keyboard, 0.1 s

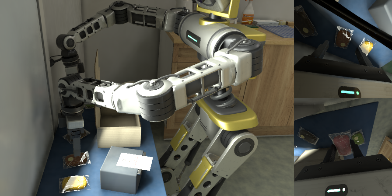R -270 515 1058, 17 99 -3, -18 6 98, 45. L -212 553 734, -3 100 -1, 36 0 -93, 85. Base. Camera 625, 2 45 89, 100 -4 0

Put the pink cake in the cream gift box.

R> a2 r13 w18 k1 e2 j1 x1
